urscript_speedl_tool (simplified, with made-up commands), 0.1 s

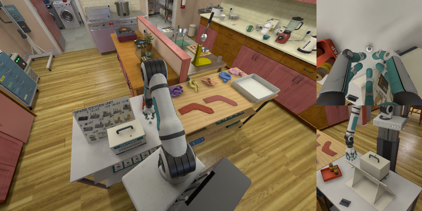R -76 895 613, 0 100 0, -89 0 -45, 36, tips 0 -26 147, 25 -8 147, 15 21 146, -15 21 146, -25 -8 146. Base. Camera 1018, 0 77 64, 100 0 0

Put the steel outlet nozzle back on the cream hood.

speedl(in_tool([-0.001, 0.004, 0.084, 0.01, -0.02, -0.11]), a=5)
rq_move(197)
set_thumb([0.000, 0.000, 0.000])
set_index([0.000, 0.000, 0.000])
set_middle([0.000, 0.000, 0.000])
set_ring([0.000, 0.000, 0.000])
set_little([0.000, 0.000, 0.000])
set_base([0.000, 0.000, 0.00])
